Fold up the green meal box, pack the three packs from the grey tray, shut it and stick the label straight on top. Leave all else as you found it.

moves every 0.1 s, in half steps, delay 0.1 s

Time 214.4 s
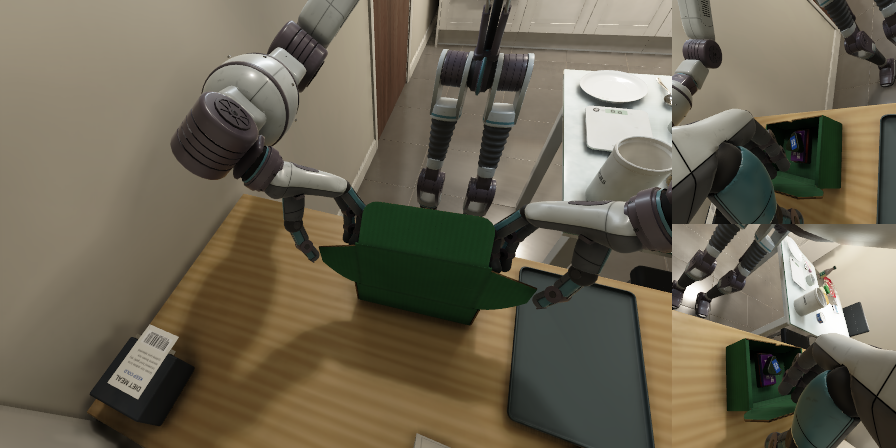C552 R486615329510590457588511546050t521523653i530593654m506594654e469588442 L554616307466590471546489412051t521478653i530407655m506407654e671539355

R523508487 L473508502
hold
hold
hold
hold
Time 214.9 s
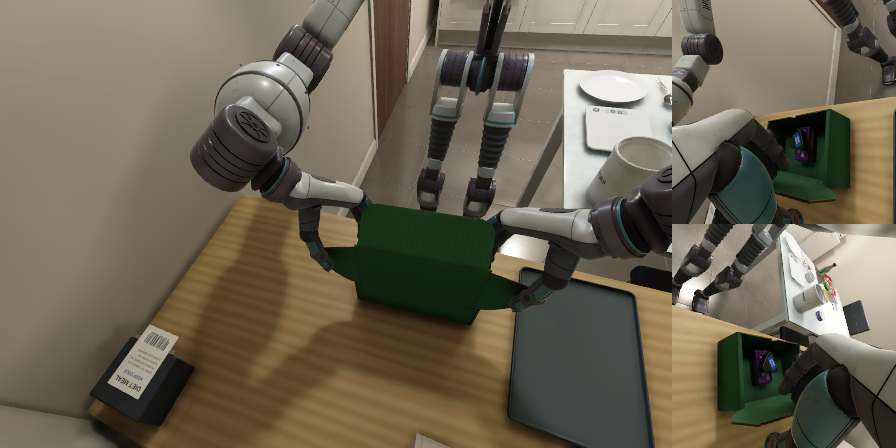C552 R490617327510590457588511546050t521523653i530593654m506594654e471589440 L549617308466590472545489412051t521478653i530407655m506407654e668539354

hold
R501502504498510494500t500502500i500499500m500498500 L501502504502490506500t500498500i500503500m500502500
R502504508497518488500t500505500i500495500m500495500 L502504508503482512500t500495500i500506500m500505500
R504508513495522485500 L503506512505478515500i500506500
R506506513495524485500t500504500i500495500m500495500 L504504513505478515500t500496500i500506500m500505500
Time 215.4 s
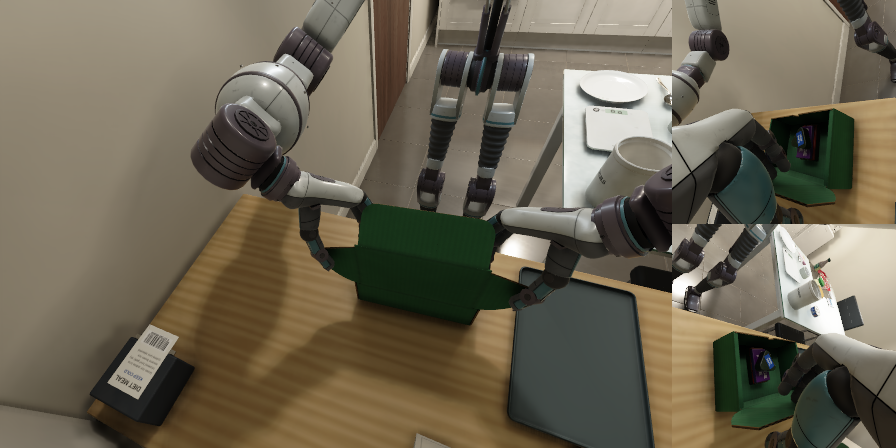C552 R491618328511589455592508538045t522526653i530591655m506591654e470593445 L549618309464589470553493415044t522475653i530411655m506410654e673542355

R505504511493524483500t500503500i500495500m500495500 L502504514505476515500t500496500i500506500m500505500
R505506509493524483500t500498500i500495500m499500500 L501508512505476517500t500501500i500507500m500505500e542514515
R507508508495524483500i500495500m500501500 L500510513506476519500i500507499m500505500
R509508508495524483500i500495500 L499508511506476519500i500507500m500499500
R509508508495524483500i500495500 L497508511507476517500i500506500m500499500
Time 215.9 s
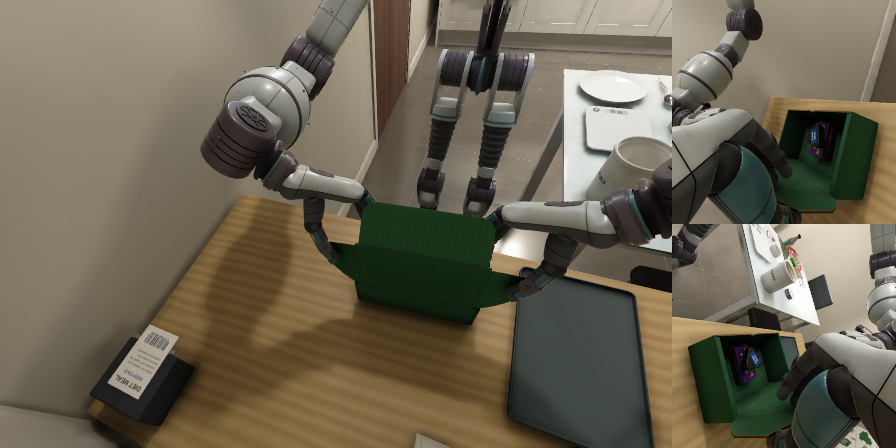C552 R492618330513585449598496518040t520525653i530583655m506589655e471602455 L549619312459585466569504428036t520475653i530421655m506416655e683545359

R511508507493524483500i500495500 L495508512505476517500i500505500
R510506505493526483500i500495500 L493506512505476517500i500506499
R512506505493526483500i500495500 L493506512505474517500i500506500
R512506505493524483500i500495500 L493506512505476517500
R511506503493522483500i500495500 L493506511505476517500i500504500e522508510
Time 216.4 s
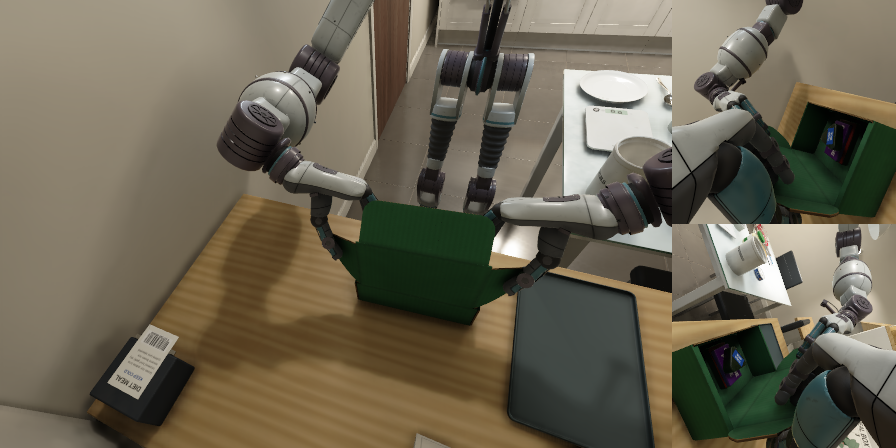C552 R495619332513581442598482498037t520524653i530575655m507589655e474612465 L548620314456581461581518444033t520476653i530429655m506415654e690549362

R513506502494522485500i500495500 L491504511505478517500i500506500e517504508
R513504500494522485500i500495500 L490502509505478515500t502490499i500505498m500502499e514502506
R515502500494522485500i500495500 L490502509505480515500t503481497i499509496m500505499e510500505
R515502500496520487500i500494500 L490502507504482513500t503473495i499512494m500508498e507498502
R510502499498512492500t502506500i500498499m499499500 L492500507500488508500t503477495i499509496m500506498e502498501
